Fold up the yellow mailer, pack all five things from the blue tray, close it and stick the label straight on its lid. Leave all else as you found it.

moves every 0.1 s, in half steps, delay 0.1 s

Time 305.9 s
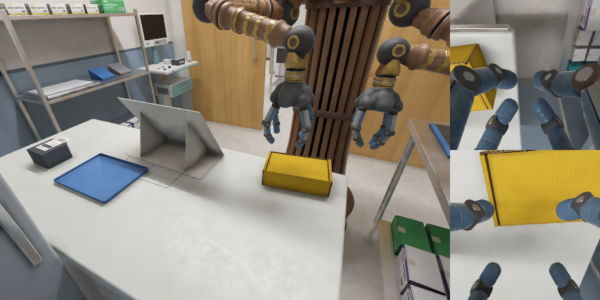C531 R550589421497600493540495408100t500440679i560500679m500560679r441500679e484493501 L622599418490598482595515528033t500526679i526500679m500474679r474500679e731546418

R492446614510464498500e462466571 L594478489524502485500e565426516
R493452604510466498500e468470567 L562486492516500490500e540432505
R492462580508474498500e478480551 L530492495508500494500
R494474554506482498500e487486534
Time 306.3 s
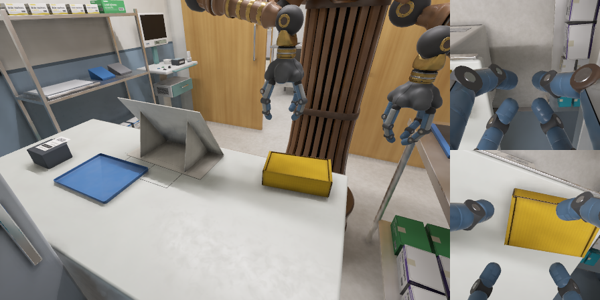C531 R549577445499600497563498422100t500440679i560500679m500560679r441500679e476484518 L643594416498600499596502527031t500525679i525500679m500475678r475500679e747533424

R497488528e494496514
hold
hold
hold
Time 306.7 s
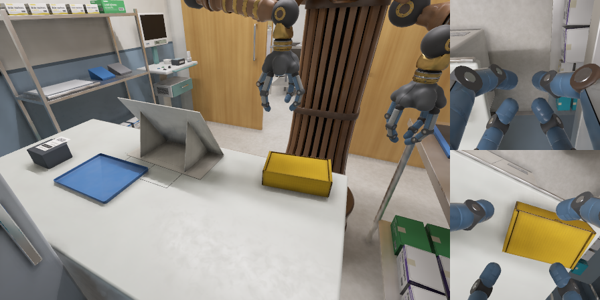C531 R548574452500600499569499427100t500440679i560500679m500560679r441500679e474482523 L644594416500600500596500527031t500525679i525500679m500475678r475500679e748532424

R500498504 B500499500
B500494499
B501486497
B502477495
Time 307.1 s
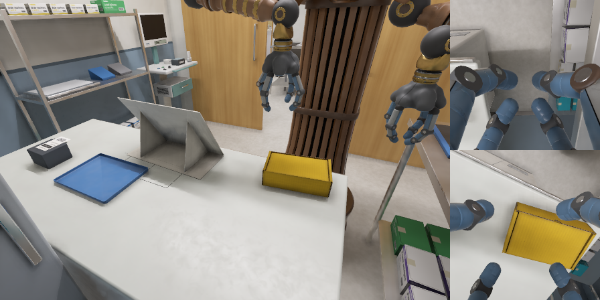C531 R548574452500600500569500427100t500440679i560500679m500560679r441500679e473482523 L644594416500600500596500527031t500525679i525500679m500475678r475500679e747532424

B502469494
B503461492
B503454490
B503448489
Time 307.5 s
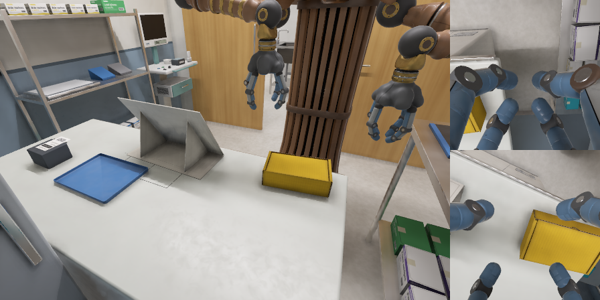C531 R534574460500600500567500426100t500440679i560500679m500560679r441500679e460482532 L629594421500600500597500525031t500525679i525500679m500475678r475500679e732532427

B503442489
B504438488
B504434486
B504432485
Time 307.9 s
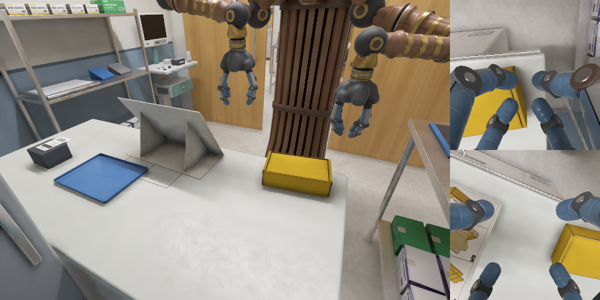C531 R508574474500600500565500424100t500440679i560500679m500560679r441500679e438482549 L602594433500600500598500522031t500525679i525500679m500475678r475500679e706532435

B504430486
B505430486
B504431486
B504433486
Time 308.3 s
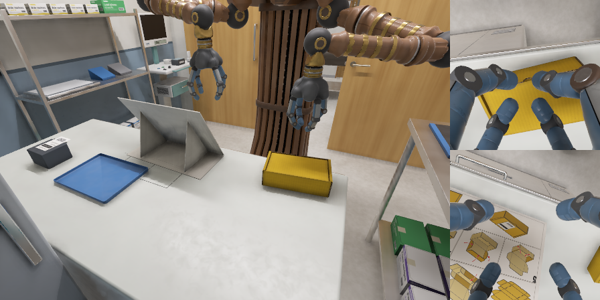C531 R481574491500600500562500421100t500440679i560500679m500560679r441500679e410482571 L573594445500600500598500518031t500525679i525500679m500475678r475500679e673532445

B504436487
B504440488
B503446489
B503452490
